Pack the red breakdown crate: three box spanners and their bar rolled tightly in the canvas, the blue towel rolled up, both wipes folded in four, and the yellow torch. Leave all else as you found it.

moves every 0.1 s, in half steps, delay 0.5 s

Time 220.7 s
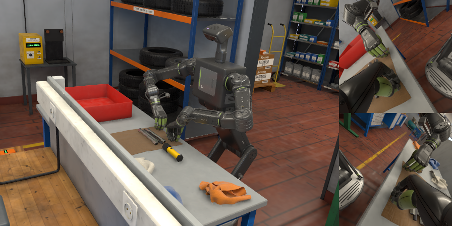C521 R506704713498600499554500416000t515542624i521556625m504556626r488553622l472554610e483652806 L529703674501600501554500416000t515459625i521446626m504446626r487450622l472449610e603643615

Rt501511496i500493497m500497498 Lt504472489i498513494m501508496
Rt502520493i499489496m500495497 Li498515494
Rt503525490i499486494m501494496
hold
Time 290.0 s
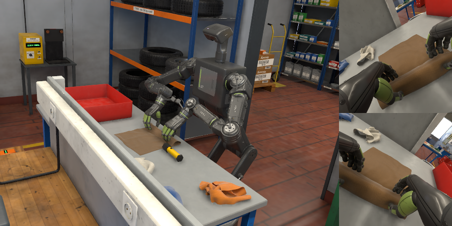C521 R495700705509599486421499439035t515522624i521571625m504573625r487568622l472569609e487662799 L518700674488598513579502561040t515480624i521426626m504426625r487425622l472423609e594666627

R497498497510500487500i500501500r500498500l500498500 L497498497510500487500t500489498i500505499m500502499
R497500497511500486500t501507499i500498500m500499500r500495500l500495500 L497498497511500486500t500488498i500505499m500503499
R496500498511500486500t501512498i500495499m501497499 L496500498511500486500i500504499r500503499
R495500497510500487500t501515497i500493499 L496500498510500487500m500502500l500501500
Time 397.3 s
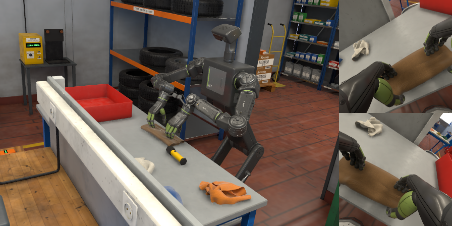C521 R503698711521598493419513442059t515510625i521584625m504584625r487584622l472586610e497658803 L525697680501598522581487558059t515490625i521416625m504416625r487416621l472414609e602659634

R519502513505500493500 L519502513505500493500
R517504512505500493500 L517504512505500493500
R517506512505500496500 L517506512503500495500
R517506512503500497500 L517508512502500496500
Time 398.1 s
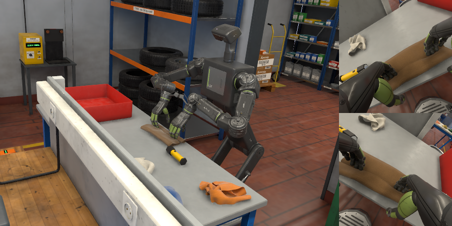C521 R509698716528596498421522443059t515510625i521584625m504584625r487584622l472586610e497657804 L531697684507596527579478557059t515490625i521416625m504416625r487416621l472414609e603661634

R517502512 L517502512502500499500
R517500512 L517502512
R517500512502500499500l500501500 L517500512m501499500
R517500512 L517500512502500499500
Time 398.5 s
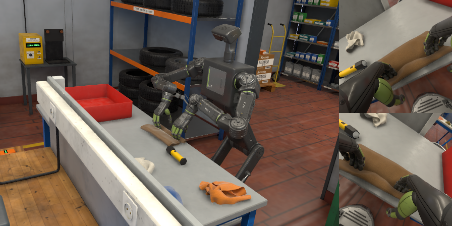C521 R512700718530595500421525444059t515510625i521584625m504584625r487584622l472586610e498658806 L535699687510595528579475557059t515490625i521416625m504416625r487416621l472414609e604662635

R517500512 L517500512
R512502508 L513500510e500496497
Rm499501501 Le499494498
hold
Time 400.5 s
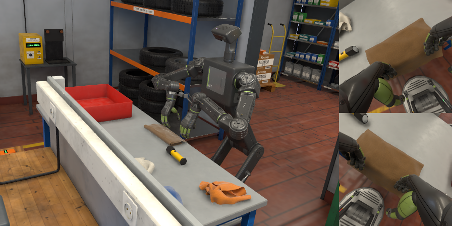C521 R526700728547587512428546448061t515509625i521585625m504586626r487585622l472587610e498659807 L548699697527587541572454552061t515491625i521416625m504415626r487415621l472413609e604663636

hold
hold
hold
hold
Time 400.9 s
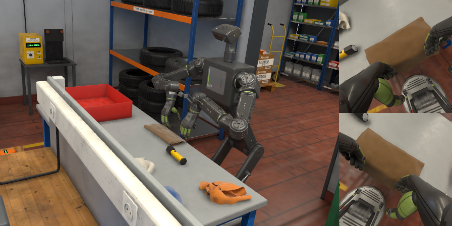C521 R526700728548586513429548449061t515509625i521585625m504585626r487585622l472587610e498659807 L549699697528587542571453551061t515491625i521416625m504415626r487415621l472413609e605663636

hold
hold
hold
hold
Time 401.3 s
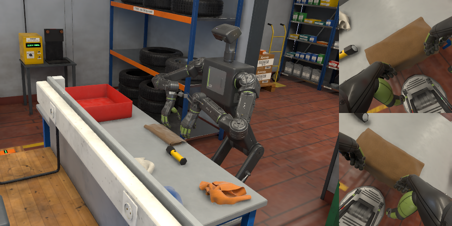C521 R526700728548587513429548449061t515509625i521585625m504585626r487585622l472587610e498659807 L549699697528587542571453551061t515491625i521416625m504415626r487415621l472413609e605663636

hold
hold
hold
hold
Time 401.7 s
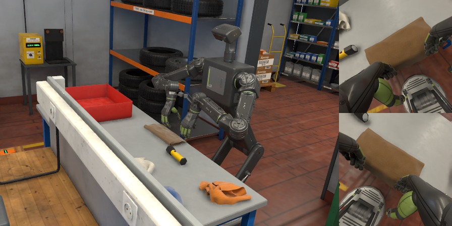C521 R526700728548587513429548449061t515509625i521585625m504585626r487585622l472587610e498659807 L549699697528587542571453551061t515491625i521416625m504415626r487415621l472413609e605663636

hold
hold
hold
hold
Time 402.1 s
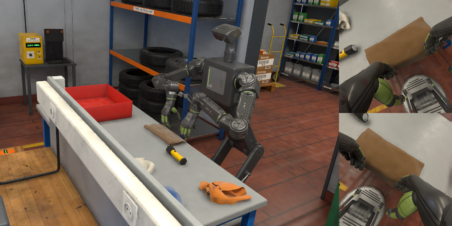C521 R526700728548587513429548449061t515509625i521585625m504585626r487585622l472587610e498659807 L549699697528587542571453551061t515491625i521416625m504415626r487415621l472413609e605663636

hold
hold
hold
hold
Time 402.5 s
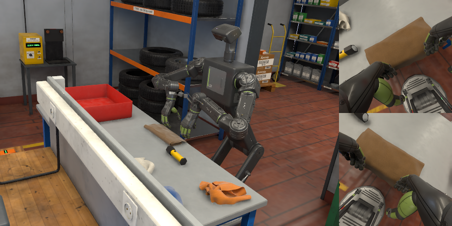C521 R526700728548587513429548449061t515509625i521585625m504585626r487585622l472587610e498659807 L549699697528587542571453551061t515491625i521416625m504415626r487415621l472413609e605663636

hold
R492484494492500512500t500498500i500502500m500502500r500502500l500502500 L493484495492500512500t500502500i500498500m500499500r500498500
R483470488483500524500t500497500i500503500m500503500r500503500l500503499 L483470488483500524500t500504500i500497500m500497500r500497500l500497500
R479468484480500526500 L479470484482500525500t500503500i500497500
R478474482483500524500t500496500i500504500m500504500r500504500l500503499 L478476482482500522500t500505500i500496500m500496500r500496500l500497499
R474482480486500521500 L474482480485500520500l500498499
R470488478487500519500t500494500i500505500m500505500r500505500l500507498e496492501 L470486478488500517500t500505500i500495500m500495500r500495500l500496498
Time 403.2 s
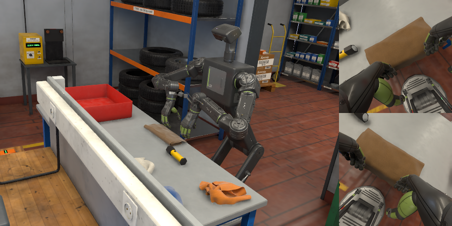C521 R526700728548587513429548449061t515509625i521585625m504585626r487585622l472587610e498659807 L549699697528587542571453551061t515491625i521416625m504415626r487415621l472413609e605663636

R467494475489500514500 L467494475490500516500i500496500
R466498474492500512500t500494500i500506500m500506500r500506500l500505498 L464498475490500513500t500505500i500494500m500494500r500494500l500494498
R463500473493500511500i500504500r500504500 L463500473493500511500t500504500r500496500l499494498
R463502473493500511500t500495500i500505500m500506500r500506500l499506497 L463502473493500511500t500506500i500495500m500495500r500494500l499493497e499490496
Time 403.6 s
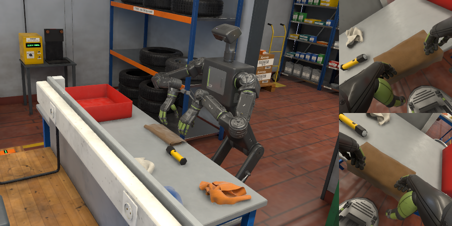C521 R521694724532595502422527444067t515506625i521588625m504588626r487588622l473588610e498657807 L543693693512595530578473556067t515494625i521412626m504412626r487412621l472409609e603661635

R463502473492500509500 L463504473493500511500l499494498
R464502475494500508500t500495500i500505500m500505500r500505500l500504498 L464504475493500511500t500505500i500495500m500495500r500495500l500495497
R470506478494502508500 L470506478494500508500i500497500l500496498
R476510481495502507500t500499500i500501500m500501500r500501500 L476510483495500507500t500501500i500499500m500498500r500499500l500498499
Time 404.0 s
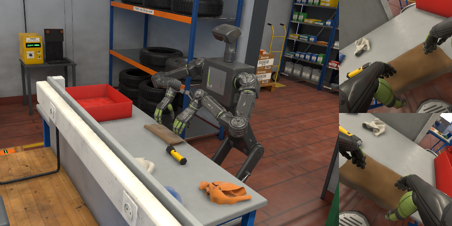C521 R513693718521598494420514442078t515500625i521593625m504593626r487594622l473593608e497656807 L535692687501598522580486558078t515499625i521407626m504407626r487406621l473409608e603660634

R483514485497500505500m500500499 L480514485l500501501
R487518490498500504500m500501499r500499500l500501500 L487518490498500504500m500499500r500501500l500501501
R491522495t500505501i500498501m500500499 L492520494t500495501i500502501m500501500
R496522498498500501500t500502500i500499500m500498500r500498500 L496522495t500498500i500501500m500502500r500502500
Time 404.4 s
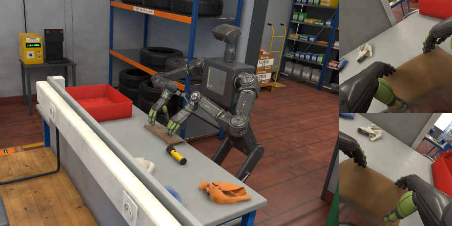C521 R504694712514598489419505442090t515494625i521599625m504599626r487600622l473596606e497657805 L526693681493598517581495558090t515506625i521401626m504401626r487400622l472402605e603659633

R497524497t500504501i500497501 L497524497t500495501i500503501m500501500
R499524498t500510502i500493501m500495501r500499500 L499522498t500488502i500507501m500503500r500501500
R500512500t500501500i500501500m500499500r500495500l500496502 L500514500t501478502i500509501m500505500r500504500l500502501
R500502500t500505500i500499500m500498500 Lt500482502
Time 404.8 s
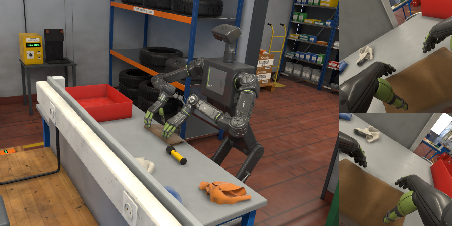C521 R499697709510599486419501442092t515493625i521600625m504601625r487601622l472599605e498658804 L522697677490598514581500558093t515507625i521400626m504399626r487399622l472400605e603660634

Rt500508500i500497500m500497500 Li500504499
Rr500498500l500498501 L501500502t500492500r500502500l500501501
Rt500491498i500503499m500502500r500504500l500503498 Lt500495500i500502499
Rt500491498m500499500r500499500l500499500 Lt500493499i500504500m501501500r500502500l500501501
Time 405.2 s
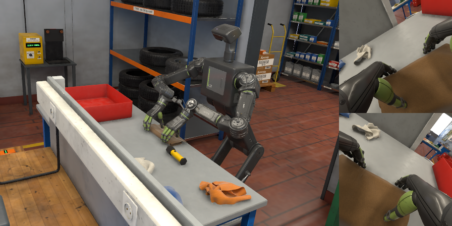C521 R498703708510598486419500442084t515498626i521597626m504598625r487599622l472600605e499661804 L520702676490598514581500558083t515501626i521405627m504401626r487401621l472402605e604662635

Rt500497499i500502499m500498500r500497500l500498501 L500500500i500504500m501502500r500502500l500502501
R499498498t500509501i500496501m500496500 Lt500492499i500505500m500503500r500502500
Rt501518501i500491501m500494500r500497500 L499500498t500491499i500506500m500503500r500502500l500502501
R500498500t501519500i500490501m500493500r500498500l500499500 Lt500490499i500507500m500504500r500503500
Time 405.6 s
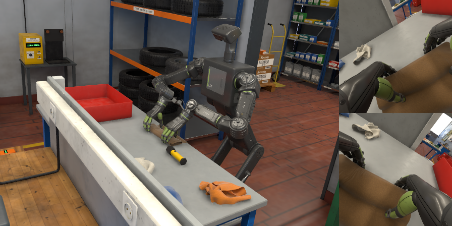C521 R498703708510598486419500442074t515505626i521593627m504596625r487595622l472596607e499661804 L520702676490598514581500558069t515490627i521409627m504405626r487404621l472404606e604662635

R500498500t501516499r500498500 Li500507500m500504500r500503500l500502501
R499500498t500514499i500492500m500494500r500496500l500497501 L499500498t500489499i500508500m500504500r500504500l500503501
R497500497500500500500i499492500m500495500r500495500l500497501e496494495 Lt500489498i500509499m500504499r500504500l500503501
Rt500512499i499491500m500494500r500495500l500495501 L499500498t500488498m500504500l500503501
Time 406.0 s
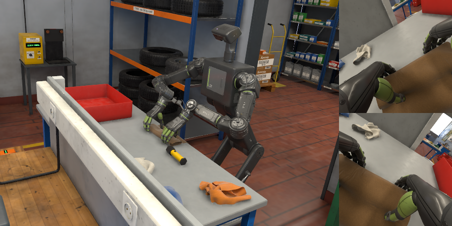C521 R498703708510598486419500442079t515501625i521595626m504595625r487593622l473593608e499661804 L520702676490598514581500558067t516489627i521410627m504406625r487407621l472406607e604662635

R497500500m500495500r500495500l500495501 L497500497500500500500t500488498i500510499m500504500r500504500l500504500
R497500500t501508499r500495500l500495500 Lt500487498i500512499m500507500r500507500l500507500
R499500498t500506499i500494499r500496500l500496500 L499498498t499492499m500506500r500509500l500509500
R499500498m500497500r500496500l500496500 L499500498500500500500i500508500m500505500l499504500
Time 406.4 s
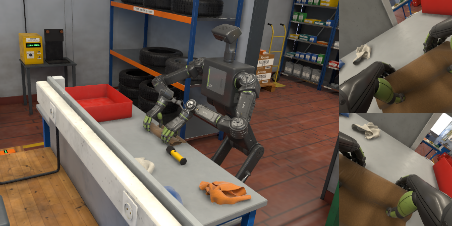C521 R497703707510598486419500442064t516511625i521591626m504589625r487590622l472592608e499661804 L520702676490598514581500558063t516488626i521411626m504410625r487410621l472408608e604662635

R497500497500500500500i500496499m500496500r500494500l500495500 L497500497t499500499i500501500m500501500r500502500l500501500
R497500497t500503500i500497500m500496500r500494500l500495500 L497498497t499505500i500497500r500498500l500497500
R499500498t500501500i500498500m500498500r500498500l500499500 L497498497t499508500i500495500m500498500r500496500l501496500
R499500498t500499500m500500501r500502500l500502500 L497498497t499505500i500498500m500500501r500499500l500499500
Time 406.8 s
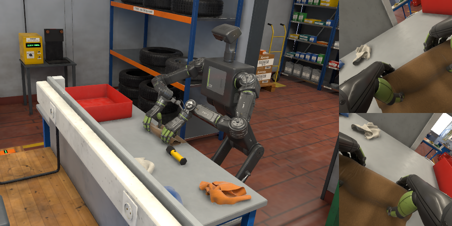C521 R497703707511598486419500442057t515513625i521586626m504584625r487584622l472586609e498660804 L519703676490598514581500558054t516484625i521416625m504415625r487415621l473414609e604662635

R499500498t500497500i500501500m500501500r500504500l500504500 L499498498t499503500
R497500497t499500500i500499500m500500501r500501500l500501500 L497500500t500498500r500506500l500506500
R497500497t500501500 L497500500t500490500i500504500m500501500
R497500500t500503500r500494500l500494500 L499500498t501483498i500508499m500502499l500504500
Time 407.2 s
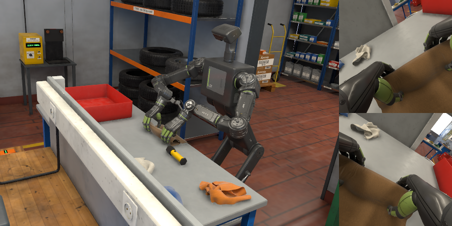C521 R496703706510598486419500442049t515516624i521581625m504580625r487578622l473580609e498660803 L518703675490598514581500558048t516483624i521421625m504419625r487420621l472418609e604662635

R497500500t501511499i500495500m500499500 L497500497t501477496i499511499m500504499r500503500l500502500
R496500498t501519497i500491499m500497499 Lt501479496i499510499m500505499r500503500l500503500
R496500498t501522496i500489499m500495499r500497500l500498500 L497500497i499510499m500506499r500504500l500504500
R497500497t501519496i500490498m500494499r500496500l500497500 L497500497i500510499m500505500r500505500l500504500
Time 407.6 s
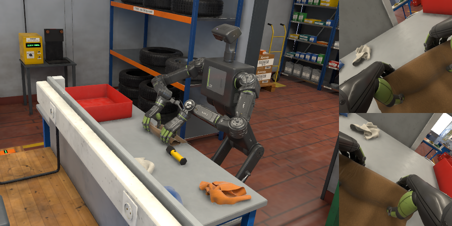C521 R495703706510598486419500442051t515513625i521580625m504578625r487580622l472582609e498660803 L518702674490598514581500558054t515488624i521419625m504420625r487419621l472417609e603662635

R499500498t501517497l500497500 L499502498t501485497l500503500
Rt501515498i500490499l500497500 Lt500487498i500508499r500504500l500502500
Rt501513498i500491499m500497500r500498500 Lt500490498i500506499r500504500l500502500
Rt500511498i500492499m500498500l500498500 Lt500492499i500505500m500502500
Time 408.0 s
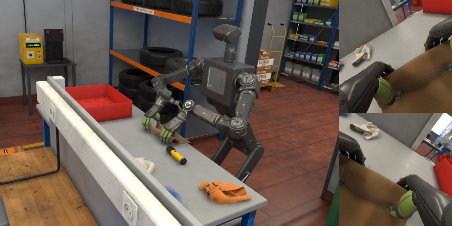C521 R495703705510598486419500442043t515518624i521577625m504576625r487575622l472577609e498660802 L517702674490598514581500558041t515479624i521423625m504422624r487423622l472422609e603662635

Rt500509499i500493499 Lt500494499i500504500r500504499l500502500
Rt500507499i500494499r500499500 Lt500496500i500503500
Rt500509499i500493500 Lt500493499i500504499
Rt500511498i500493499
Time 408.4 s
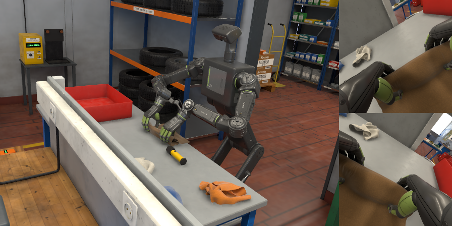C521 R494703705511598486419500442040t515520624i521577625m504573625r488571622l472573609e498660802 L516702674490598515581500558038t516478624i521425625m504424625r487425622l472426609e603661635

Rt501516497i500490499m500497499 Lt500487498i500506499m500503499
Rt501520496i500488498m500495499l500499500 Lt501481496i500509499m500505499
R503500500t501521496i500487498 Lt501480496i500510499
Rt501520495r500499500 L501506502t501480495r501504500
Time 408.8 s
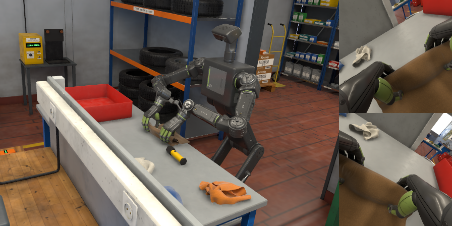C521 R494703705511598486419501442041t515519624i521577625m504573625r488570622l472572609e498660802 L516702674490598515582500558039t516479624i521426625m504425625r487426622l472427609e603661635

Rt501520495i500486498m500496499l500499500 L500506500i500510498m500505499l500501500
R502502499t501520495m500496499r500499500 Lt501481496i500511498m500506499r501505500l500502500
hold
R502502499r500499500
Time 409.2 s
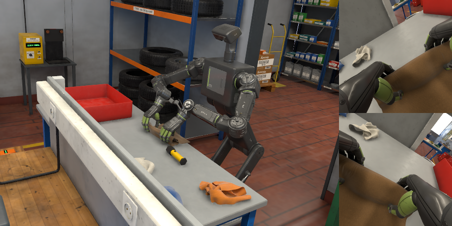C521 R494703705511598486419500442040t515520624i521577626m504573625r488570622l472572609e498660802 L516702674490598515582500558038t516478624i521426625m504425625r487426622l472428609e603661635

Rl500499500 Lt500480495l500501500
Li499510498m500506499r500505499
hold
hold
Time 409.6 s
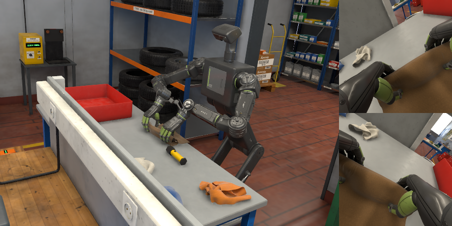C521 R494703705510598486418500442037t516522624i521578626m504571625r488569622l472571609e498660802 L516701673490598515582500558035t516476624i521427625m504426625r487427622l472428609e602661635

R502500499 L502508499l500501500
R496496495 L496502495i500510498
R491490492m500498499 L491498492e493492498
R488490489t501516496i500485497m500497499r500499500l500499500 L487494490t501480495i500510498e490490498
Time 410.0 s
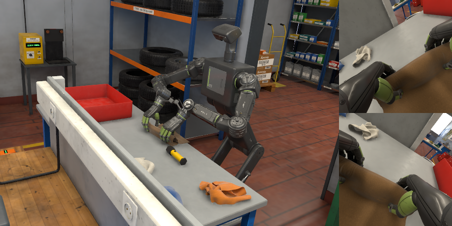C521 R494703705510598486418500442036t516522624i521578626m504569624r488568622l472570609e498660802 L516701673490598515582500558034t516476624i521428625m503427625r487428622l472430609e602661635

R486488489t501515496i500486497m500497500r500498500l500498500 L486492489t501482495m501505498r500504499l500501500e492492499
R487486490 L486488489t500486496l500502500
R490482490t500509498i500492499r500498500l500498500 L487484490t500489497i500504499m500504499
R490480490t500504499i499494499r500498500l500498500 L488482492t500493498i500504499l500502500
R490480490r500498500 L488478492t500495499i500503499m500502500
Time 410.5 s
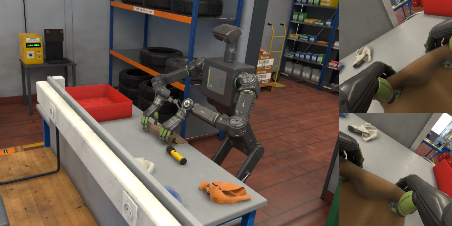C521 R492701704511598486419501442027t516529623i521575626m504568624r488568622l472570609e497659801 L515700672490598515581499558026t516472623i521432625m504429625r487430622l472431609e602660635

R488482492t500504499r500498500l500498500 L487478493t500497500i500502500m500501500r500501500l500502500
R489480493t500502500i500496499m500499500r500498500 L489480493t500498500i500501500
R493486495498500501500t500500501i500497500 L493486495t500499500
R499492498t500499501i500498500 Lt500501500l500501500
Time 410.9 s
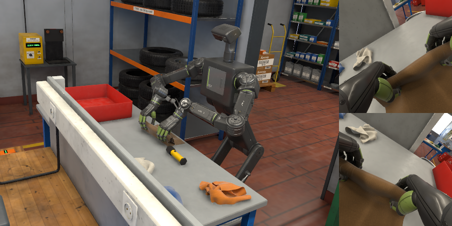C521 R489699701511598486419501442020t516533622i521569625m504567625r488566622l472568609e496658799 L511698670491598515581499558021t515468623i521433625m504431624r487432622l472432609e600658634

Rr500499500l501499500 Lt500502501m500500501
Rr500498500l501498500 Lt500502501i500499501
Rt500502500
Rt500501500m500499500l500499500 Ll500501500
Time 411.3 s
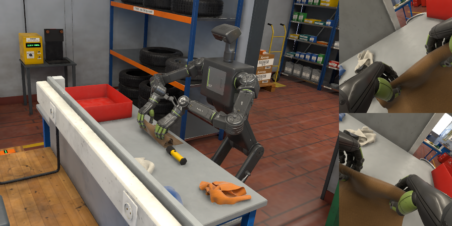C521 R486696699511598486419500442022t516530623i521568625m504566624r488563622l472565609e495656797 L508695668490598514581500558020t515468623i521434625m504432624r487433621l472434609e598657634

Li500501500m500501500l500502500
Rm500498500
Rl500499500
Lm500501500
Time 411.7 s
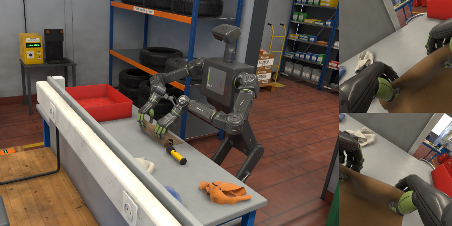C521 R486696699510598486419500442025t515527624i520568625m504567625r488562622l473564609e495656797 L508694668490598514581500558022t515470624i521434625m504432625r487433621l472435609e598656634

hold
R503500500r500499500 L503500500
Rt500499500i501501500m500501500r500501500l500501500 Lt500501500r500499500l500499500
R501500502502500499500r500504500l500504500 L501500502t500502500i500499500l500496500
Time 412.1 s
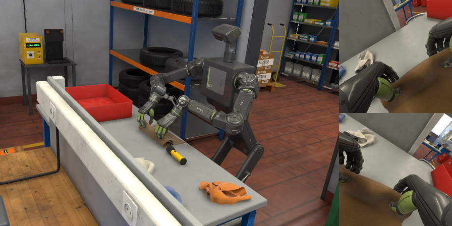C521 R486695699510598485419500442023t515528624i520566625m504566625r488561622l473563609e495656797 L508694668490598514581500558022t515470624i521434626m504433625r487433621l472437609e598656634

R501500502t500492500i500507500m500508500r500512500l500513500 L501500502502500499500t500509500i500493500m500493500r500493500l500489500
R503498500502500499500t500497500i500502500m500503500r500507500l500508500 Lt500503500i500498500m500499500r500499500l500494500
R503498500t500491500i500509500m500509500r500510500l500511500 Lt500510500i500491500m500491500r500491500l500488500
R501500502502500499500t500498500i500501500m500502500r500503500l500503500 L501498502502500499500t500502500i500499500m500499500r500499500l500497500
Rt500491500i500508500m500509500r500509500l500509500 L503500503t500510500i500491500m500491500r500491500l501491500
R504502502t500498500i500501500m500501500r500502500l500502500 L504502502t500501500i500499500m500499500r501500500l500499500
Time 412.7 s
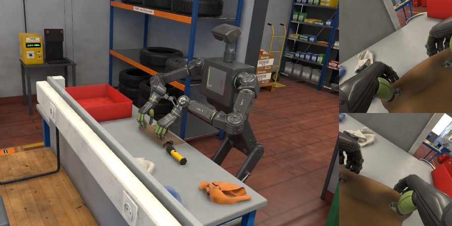C521 R486696699511598486419500442024t515528624i521567625m504566625r488562622l473564609e495656797 L508695668490598514581500558022t515471624i521434626m504433625r487432622l472436609e598656634

R504504502t500492500i500508500m500508500r500509500l500507500 L504504502t500509500i500491500m500491500r500492500l501493500
R505506503t500499500i500502500m500501500r500502500l500501500 L504506502t500501500i500499500m500499500r500499500l500499500
R505508503t500492500i500508500m500508500r500508500l500508500 L505508503t500509500i500491500m500491500r500491500l501494500
R505512503t500498500i500501500m500501500r500501499l500503500 L505512503t500501500i500499500m500499500r500499500l500498500
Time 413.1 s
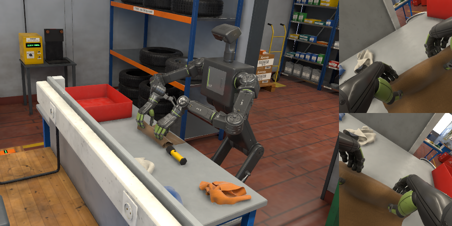C521 R486696699512598487419502442039t515520625i521574625m504574625r488573622l473576610e495656796 L508695668491598516581498558038t515479624i521427626m504427625r487426622l472424609e598656634

R504514502t500493500i500506500m500506500r500506499l501504500 L505514503t500507500i500493500m500493500r500493500l500496500
R504514502498500501500t500498500i500502500m500502500r500501500l500501499 L505516503498500501500t500502500i500499500m500499500r500498500l499497500
R505516503497500503500t500496500i500504500m500504500r500504500l500504499 L505516503497500503500t500505500i500496500m500496500r500495500l500497500
R504520505 L505518503r500498500
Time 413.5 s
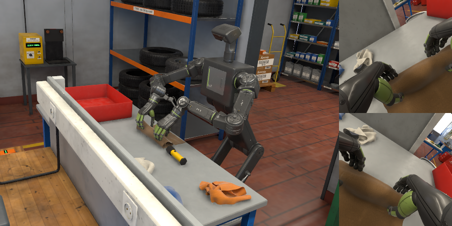C521 R486697699512598487419502442050t515514625i521579625m504580625r487580622l472582610e496656796 L509696668491598516581498558050t515485624i521421626m504420626r487420622l473419610e598657634

R505516503500500503500r500502500l500502500 L504514502498500501500l500497500
Ri500501500m500501500 L501506502
Lm500499500
Lm500498500
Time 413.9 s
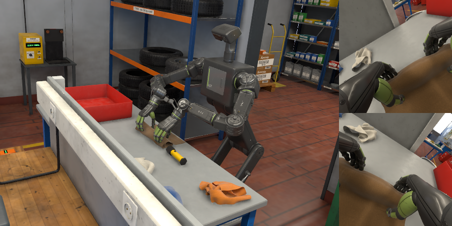C521 R487701700512598487419502442060t515509625i521584625m504584625r487585621l473587610e496658797 L509700669491598515581498558060t515490625i521416626m504416626r487415622l473415610e599659635

Rt500501500i500498501m500498501r500498500 Lt500498500i500501500m500501500r500502500l500502500
Rt500504500i500496500m500499500r500494500l500494500 Lt501495500r500506500l500506500
Rt501512499i500493500m500497500 Lt501487499i500505499m500504500
Rt501518498i499490499m500495499 Lt501480498i500509499m500506500l500504500
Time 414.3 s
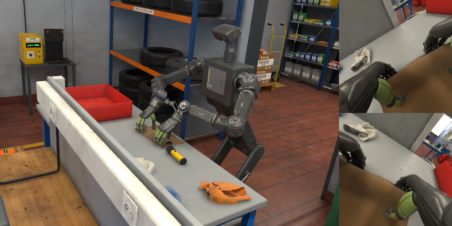C521 R487703700509599486419499442064t515507625i521587625m504587625r487587622l472590609e497660798 L510702669490599514581500558064t515493625i521414626m504414625r487413622l472411609e600660636

Rt501516498i499490499m500494500r500496500l500497499 Li500509499m500507500r500505500l500504500
Ri500490499m500493500r500494500l500494500 Lt500490499i500508500m500508500r500508500l500507500
Rt500505500i500492500r500493500l500494500 Lt500496500m500507500r500508500
R501502502t500503500i500493500r500496500 Lt500497500i500505500m500505500r500506500
Rt500498500i500496500m500500501r500501500l500501500 Lt500501500i500501500m500502500r500501500l500499500
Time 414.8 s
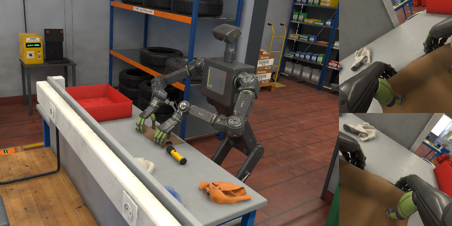C521 R487703700509599486419499442058t515511625i521584625m504585625r487583622l473584610e497660798 L510702669490599514581501558058t515488624i521415626m504415625r488417622l472416609e600660636

Rt500495500i500499500m500501501r500505500l500505500 Lt499505500i500498500m500499500r500498500l500495500
Rt500494500i500501500m500502500 Lt499506500r500497499
Rt500494500i500501500m500502500 Lt499506500i500498500r500497499
Rt500499500i500498500m500500501r500499500l500499500 Lt500501500i500501500m500501500r500500499l500501500
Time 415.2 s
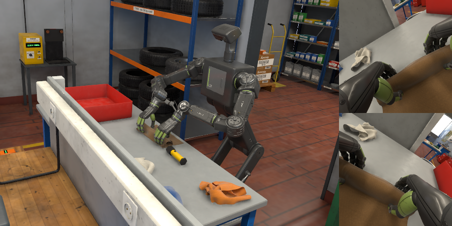C521 R487703700509599486419499442043t515521624i521580625m504579625r487577622l473578609e497660798 L510702669490599514581501558043t516479624i521422625m504421625r487422622l472422609e600660636

Rt500505500m500499501r500494500l500494500 Lt500494500i500502500r500506500l500506500
Rt500512499i500495499m500498500 Lt501489499i500505500m500502500
Rt501516498i500492499m500497499r500496500 Lt501485498i500507499m500503500
Rt501514498m500496499r500498500l500498500 Lm500503500r500504500l500502500
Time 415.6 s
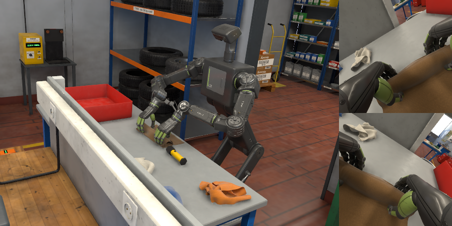C521 R487703700509599486419499442047t515516624i521580625m504578625r487579622l473581609e497660798 L510702669490599514581500558048t515484624i521421625m504421625r488421622l472419609e600660636

Rt501516497i499490499m500495500 Lt501485497i500508499m500504500
Rt501517497i499489499r500498500 Lt501485497
Rt502520495i499486498m500494499l500499500 Lt501479495i499511498m500506499r500504500l500501500
Rt502521495r500498500l500498500 Lt501478495i499512498m500507499r500505500
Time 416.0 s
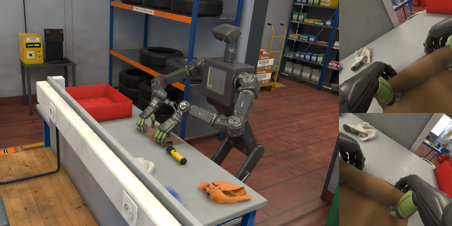C521 R487703700509599486419499442045t515518624i521579625m504578625r487575622l473577609e497660798 L510702669490599514581500558045t515482624i521423625m504422625r487423621l472423609e600660636

Ri500485498m500494499 Ll500502500
Rt502520495i500484498 Lt501478495i500513498r500504499
Rt502520495r500499500l500499500
Rt502521495m500496499r500499500l500499500 Lm500507499
